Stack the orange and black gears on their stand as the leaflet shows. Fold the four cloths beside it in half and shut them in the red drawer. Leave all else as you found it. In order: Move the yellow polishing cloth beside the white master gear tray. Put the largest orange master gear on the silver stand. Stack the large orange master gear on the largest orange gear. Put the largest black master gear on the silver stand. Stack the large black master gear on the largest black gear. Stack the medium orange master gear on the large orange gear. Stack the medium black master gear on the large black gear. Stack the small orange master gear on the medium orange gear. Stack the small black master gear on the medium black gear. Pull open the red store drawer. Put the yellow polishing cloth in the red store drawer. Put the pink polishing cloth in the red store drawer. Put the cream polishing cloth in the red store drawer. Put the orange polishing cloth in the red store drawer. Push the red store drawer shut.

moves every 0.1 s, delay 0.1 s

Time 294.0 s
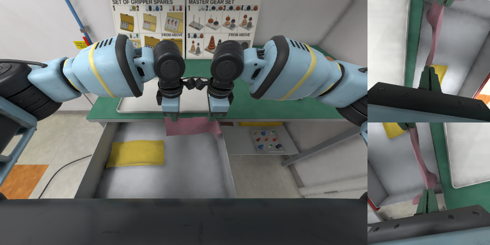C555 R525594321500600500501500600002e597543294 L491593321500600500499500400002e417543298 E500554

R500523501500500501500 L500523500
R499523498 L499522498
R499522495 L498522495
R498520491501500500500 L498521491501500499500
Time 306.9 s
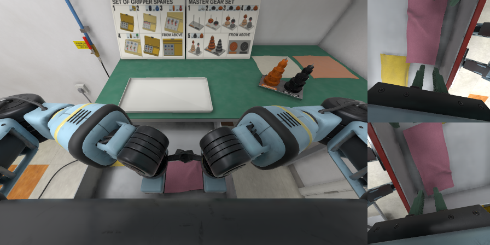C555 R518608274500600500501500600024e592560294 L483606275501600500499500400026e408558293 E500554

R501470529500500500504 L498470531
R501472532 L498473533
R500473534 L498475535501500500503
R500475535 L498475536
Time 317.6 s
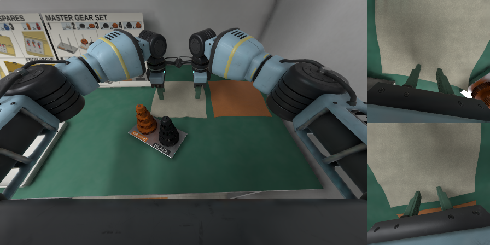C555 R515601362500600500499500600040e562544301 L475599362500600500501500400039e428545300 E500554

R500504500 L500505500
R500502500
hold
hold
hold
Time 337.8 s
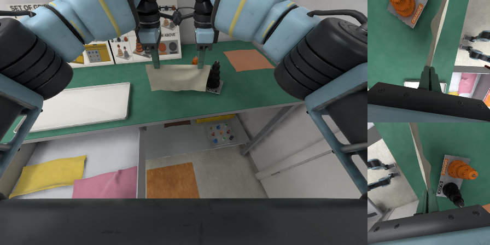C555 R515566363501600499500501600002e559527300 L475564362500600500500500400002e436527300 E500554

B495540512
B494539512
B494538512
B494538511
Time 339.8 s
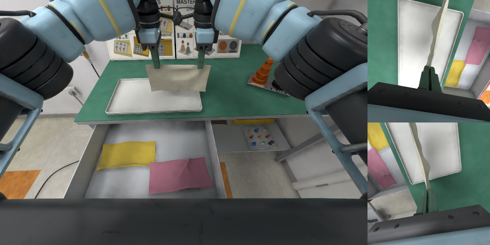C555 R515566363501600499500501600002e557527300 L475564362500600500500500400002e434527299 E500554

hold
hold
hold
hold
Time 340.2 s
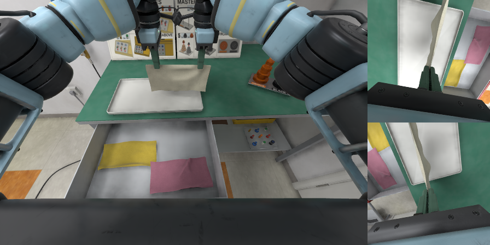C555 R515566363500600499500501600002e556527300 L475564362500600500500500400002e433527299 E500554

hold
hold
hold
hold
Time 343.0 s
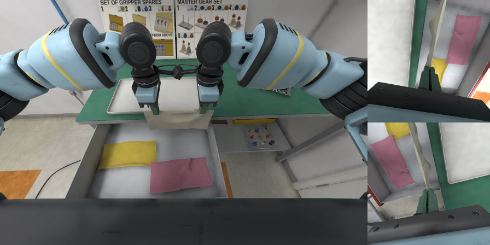C555 R516587323500600500498500600002e589540298 L476585322499600500501500400002e404539294 E500554

R500527501 L500527500500500499500e498511499
R500527501e501511499 L500527501
R500523501e501508499 L500524501
R500520501 L500520500
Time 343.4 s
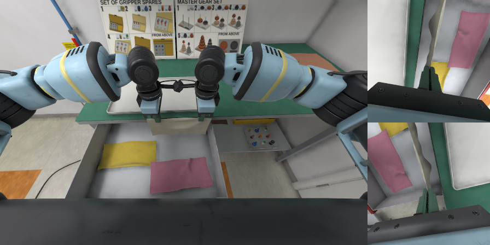C555 R516598323500600500498500600002e589546297 L476597323500600500502500400002e403544293 E500554

R500514501 L500514500
R500509500 L500509501
R500504500
L500502500
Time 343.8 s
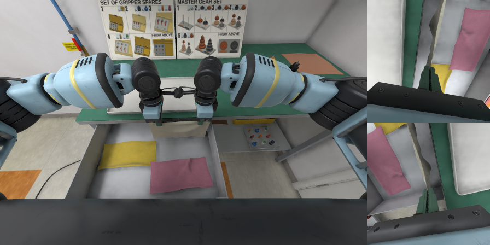C555 R516604324500600500498500600002e589549297 L476602323500600500501500400002e403547293 E500554

hold
hold
hold
hold
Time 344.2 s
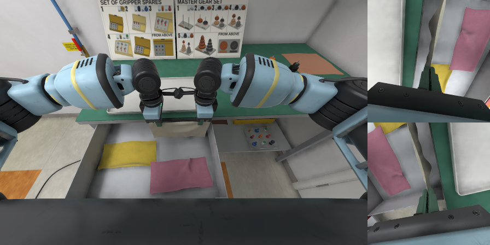C555 R516604324500600500498500600002e589549297 L476603323500600500501500400002e404547293 E500554

R500502500 L500501500
R500504500 L500503499
R500508499 L500507498
R500510497 L500510497
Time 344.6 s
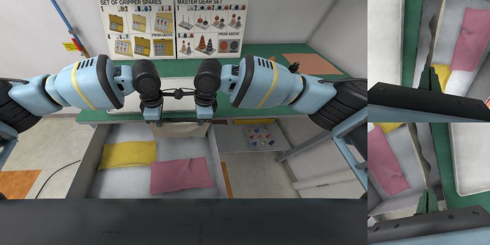C555 R516605324500600500498500600002e589549297 L476603323500600500501500400002e403548293 E500554

R500512495 L500511495
R501513494501500500500 L501512493501500500500
R501512492502500500500 L501512491502500500500
R500512490502500500500 L500512490502500500500
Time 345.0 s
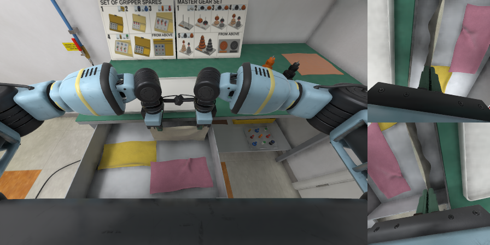C555 R516610322500600501498499600002e590552296 L476609320500600501501501400002e403550292 E500554

R500512490503500500500 L500511490502500500500
R500511490503500500500 L500511490503500500500
R500510490503500500500 L500511489503500500500
R500511489504500500500 L500511489504500500500
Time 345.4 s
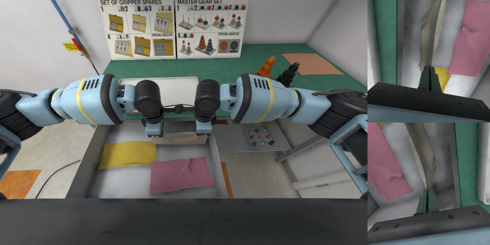C555 R516615317500600505498495600002e591555295 L476613316500600505501505400002e402553291 E500554

R500511489505500500500 L500510489504500500500
R500510490505500500500 L500510489505500500500
R500510490505500500500 L500510489505500500500
R500511489505500500500e502502499 L500510489505500500500
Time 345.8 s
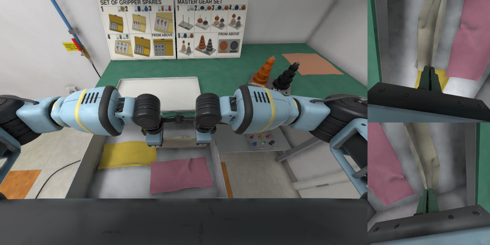C555 R516620313500599512498488599002e592558294 L476618311500599512501512401002e400556290 E500554

R501510489505500500500e502503499 L500510489506500500500e499503498
R501509490505500500500 L500510489506500500500
R500510489506500500500 L500509489505500500500
R500510490506500500500 L500510488505500500500
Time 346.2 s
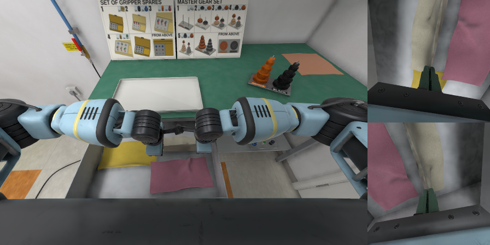C555 R517624308500598520498480598002e593560294 L476622307500598520501520402002e399558289 E500554

R500510490506500500500 L500510489506500500500
R500510489506500500500 L500510489507500500500
R500509489507500500500 L500509489507500500500
R500509490507500500500 L500509489507500500500
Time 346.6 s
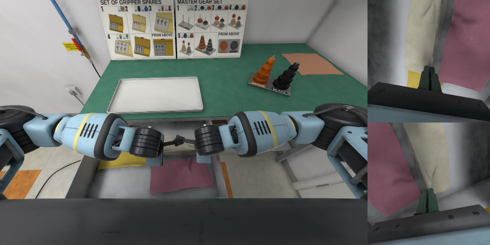C555 R517628303500596529498471596002e593563293 L476627302500596529501529404002e399562288 E500554

R500509489507500500500 L500509489506500500500
R500508489506500500500 L500508488506500500500
R500507490505500500500 L500507489505500500500
R500506492504500500500 L500506490504500501500
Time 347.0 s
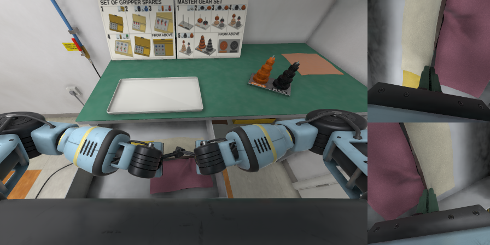C555 R517632299500592538498462592002e592567292 L476630297500592538501538408002e400566287 E500554

R500504493503500500500 L501504494503500500500
R500503495502500500500 L501503496502500500500
L500501498
hold
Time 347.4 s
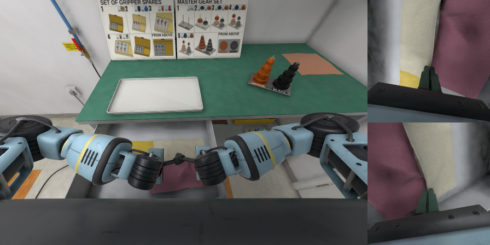C555 R517634296499591542498458591002e591570291 L476632295499591542501542409002e402569287 E500554

hold
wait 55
R500500500500500500506 L500500500500500500506
R500499499 L500500499e501497502
R500499499501501500506 L500500499500500500508
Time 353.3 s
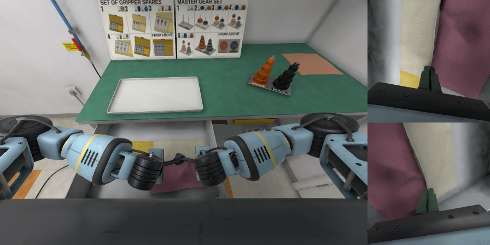C555 R517634296500591542498458591007e591570291 L476632295499591542501542409005e402569287 E500554

R500499499 L500499499
R500499498500500500500
hold
L500500499
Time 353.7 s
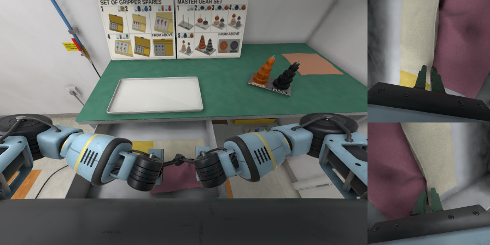C555 R517633296500591542499458591013e591570291 L476631294499591542501542409013e402568287 E500554

hold
R500500500500500500503 L500500499501500500503
hold
L500500500500500500500
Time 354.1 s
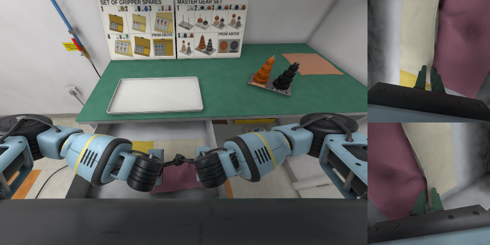C555 R517633296500591542499458591016e591570291 L476631294499591542501542409014e402568287 E500554

hold
hold
R500499499 L499500499
R500499498500500500503 L499499498
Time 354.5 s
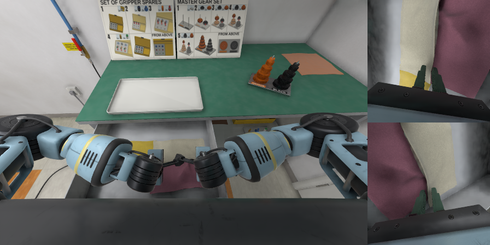C555 R517633296500591542499458591016e591570291 L476631294499591542501542409016e402568287 E500554

R500499496 L500499496500500500503
R500498494 L500498494
R501497493e499498501 L500497493
R501495493e499496502 L500496493
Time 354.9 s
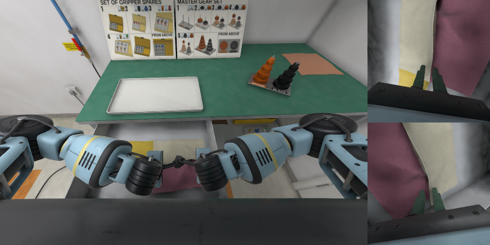C555 R517632294500591542499458591019e591570291 L476631292499590543501543410019e402569287 E500554

R500493494 L500494494
R500492496 L500492496499500500500
R500492497 L500491498
R500491498499500500500 L500491499
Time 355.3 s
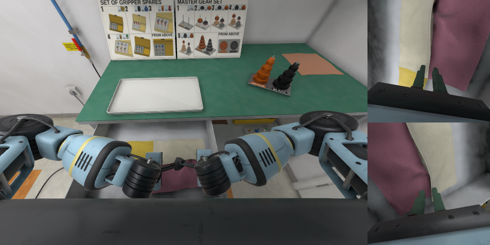C555 R517629291500591542499458591019e590569292 L476628290499591542501542409019e402568287 E500554

R500491499 L500491499499500500500
R500491500499500500500 L500490500
R500491500499500500500 L500490501499500500500
R500490501498500500500 L500490501498500500500
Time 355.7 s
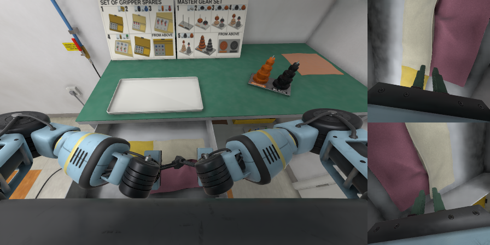C555 R517625291499591541499459591019e590567292 L476624289499591541501541409019e402566288 E500554

R500490501498500500500 L500491500
R500491500498500500500 L500491501498500500500
R500492500 L500492501
R500493501499500500500 L500493501499500500500
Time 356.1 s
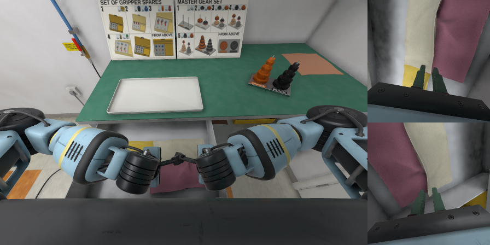C555 R517621291499592539499461592019e591565293 L476620290499592538501538408019e402564288 E500554

R500495501 L500495500
R500497500 L500497500499500500500
hold
hold
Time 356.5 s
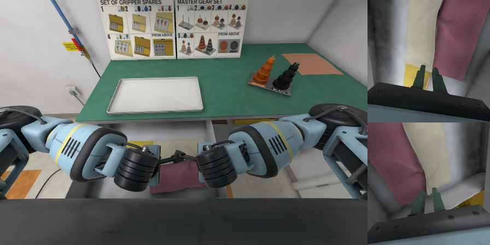C555 R517619291499593538499462593019e591564293 L476618290500593537501537407019e401563289 E500554

L500500500
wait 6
R500495502499500500500 L500495502499500500503
R499489504497500500503 L499490504498500500504
R499481507495500500500 L497482507497500500500
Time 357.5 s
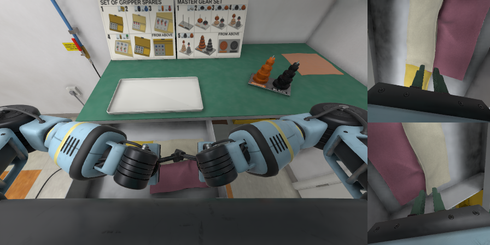C555 R517618292499593537499463593019e591563293 L476617290500593536501536407023e401562289 E500554

R499475510494500500500 L496475510495500500503e491479501
R499468513493500499500 L495468514493500500500e490472501
R498464516492500499500e501474505 L494464517493500500500
R497464520492500500500e501474504 L492464520493500500500
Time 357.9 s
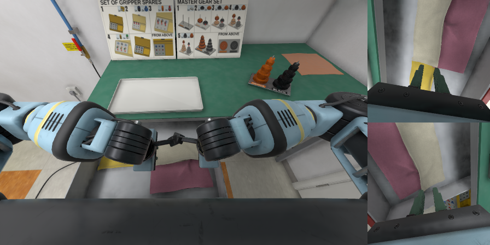C555 R516606296500596528499472596022e592556295 L474605295500596528501528404026e398553289 E500554

R497467524493500500500 L492466522493499500504
R497469528493500500500 L492469525493499500500
R497470530494500500500 L491471527494500500500
R496471531494500500500 L490471529494500500500
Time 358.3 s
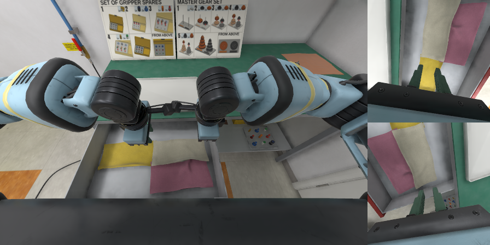C555 R515592307500599517499483598022e592547296 L471590305500598518502518402030e394544288 E500554

R496471531494499500500 L490471529494500500503
R497473532495498499500 L490473529495499500500
R496475533496497499500 L491475530495497500500
R496477535496496500500 L492477532496495500500
